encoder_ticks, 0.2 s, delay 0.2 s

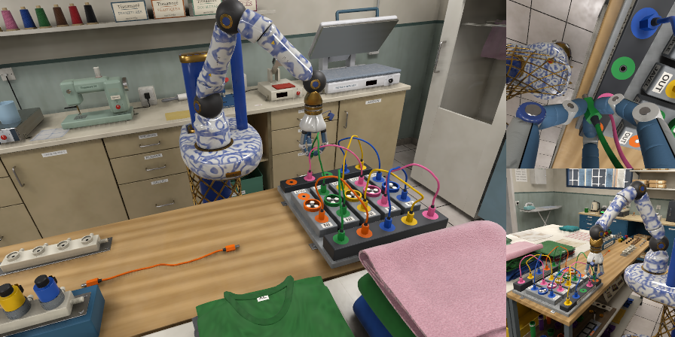R joints -26 24 31 115 -19 46 79, 311 316 124, 1 -2 -100, 98 -18 2, 9, tips 0 -13 142, 12 6 143, -11 6 143. Torso joints 584. Base. Camera 1201 -126 612, -85 21 -48, 28 96 -7
1750,2322,2402,3359,1833,2569,2945,9,0,-13,142,12,6,143,-11,6,143,584,0,0,2048

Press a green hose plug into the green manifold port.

1534,2398,2264,3248,1671,2639,3325,25,0,11,127,-23,-10,111,23,-11,111,584,0,0,2048
